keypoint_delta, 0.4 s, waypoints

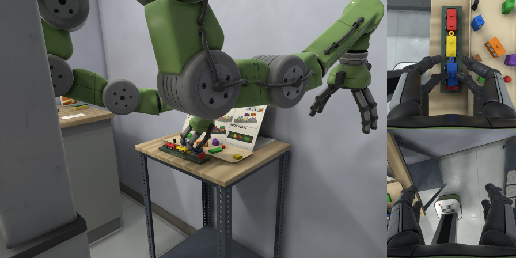R 399 184 690, 3 99 16, 56 12 -82, 126, tips 18 -74 147, 18 74 147, -18 74 147, -18 -74 147. L -15 331 926, -36 86 36, 71 0 71, 34, tips 18 25 147, 18 -25 147, -18 -13 144, -18 16 145. Base. Camera 389, -1 28 96, 100 4 0

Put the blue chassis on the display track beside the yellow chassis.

R500500500500500500501500500 L490503501514506493517508502m500512495r500486494 B500500500
